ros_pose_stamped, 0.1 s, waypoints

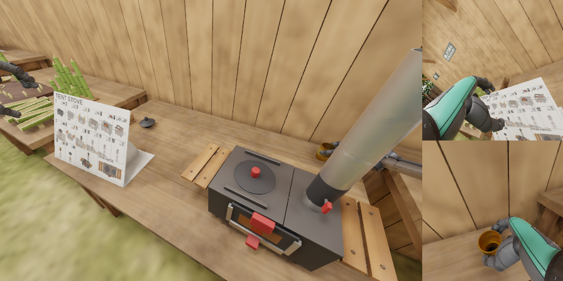R 682 -566 57, 60 36 -71, 50 -86 -1, 48, tips 15 14 124, 24 77 125, 6 78 125, -10 41 58, -21 40 53. L 558 418 376, 47 -1 -88, -88 0 -47, 66, tips 15 -6 124, 24 -87 125, 6 -87 125, -10 -40 66, -22 -39 60. Base. Head -3 26. Camera 203 -5 535, 76 -4 -65, -5 -100 1
right_pose: {position: {x: 0.6823, y: -0.5657, z: 0.0569}, orientation: {x: -0.893, y: -0.240, z: -0.366, w: 0.103}}
right_gripper: {position: 0.0480}
right_thumb: {thumb_x: 0.0147, thumb_y: 0.0143, thumb_z: 0.1244}
right_index: {index_x: 0.0237, index_y: 0.0766, index_z: 0.1251}
right_middle: {middle_x: 0.0059, middle_y: 0.0782, middle_z: 0.1249}
right_ring: {ring_x: -0.0095, ring_y: 0.0410, ring_z: 0.0581}
right_little: {little_x: -0.0211, little_y: 0.0399, little_z: 0.0526}
left_pose: {position: {x: 0.5576, y: 0.4183, z: 0.3761}, orientation: {x: -0.686, y: 0.686, z: -0.176, w: 0.169}}
left_gripper: {position: 0.0663}
left_thumb: {thumb_x: 0.0152, thumb_y: -0.0061, thumb_z: 0.1241}
left_index: {index_x: 0.0239, index_y: -0.0875, index_z: 0.1253}
left_middle: {middle_x: 0.0061, middle_y: -0.0873, middle_z: 0.1251}
left_ring: {ring_x: -0.0099, ring_y: -0.0405, ring_z: 0.0661}
left_little: {little_x: -0.0215, little_y: -0.0388, little_z: 0.0599}
base: {forward: 0.0000, left: 0.0000, turn_left: 0.000}
head: {pan: -0.049, tilt: 0.450}

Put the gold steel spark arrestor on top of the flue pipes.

right_pose: {position: {x: 0.6821, y: -0.5664, z: 0.0813}, orientation: {x: -0.895, y: -0.242, z: -0.362, w: 0.100}}
right_gripper: {position: 0.0332}
right_thumb: {thumb_x: 0.0181, thumb_y: 0.0538, thumb_z: 0.1126}
right_index: {index_x: 0.0219, index_y: 0.0554, index_z: 0.1201}
right_middle: {middle_x: 0.0054, middle_y: 0.0581, middle_z: 0.1189}
right_ring: {ring_x: -0.0105, ring_y: 0.0420, ring_z: 0.0561}
right_little: {little_x: -0.0214, little_y: 0.0418, little_z: 0.0507}
left_pose: {position: {x: 0.5574, y: 0.4188, z: 0.3761}, orientation: {x: -0.686, y: 0.686, z: -0.176, w: 0.169}}
left_gripper: {position: 0.0673}
left_thumb: {thumb_x: 0.0153, thumb_y: -0.0056, thumb_z: 0.1239}
left_index: {index_x: 0.0237, index_y: -0.0873, index_z: 0.1258}
left_middle: {middle_x: 0.0069, middle_y: -0.0876, middle_z: 0.1250}
left_ring: {ring_x: -0.0100, ring_y: -0.0406, ring_z: 0.0662}
left_little: {little_x: -0.0213, little_y: -0.0388, little_z: 0.0600}
base: {forward: 0.0005, left: 0.0000, turn_left: 0.000}
head: {pan: -0.044, tilt: 0.452}
